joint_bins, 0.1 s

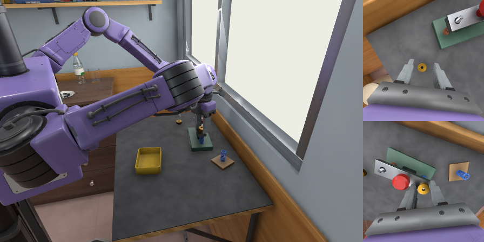R joints 106 7 60 65 92 87 15, 584 -30 99, 0 0 -100, 16 -99 0, 35. L joints 128 12 11 86 16 -35 124, 606 187 67, 22 -31 -93, -82 -57 0, 48. Torso joints 716. Base. Camera 143 -639 558, 43 75 -50, 86 -50 -2

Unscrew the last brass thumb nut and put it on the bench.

128 127 128 127 128 129 170 96 128 128 128 128 128 128 128 131 128 128 128 128
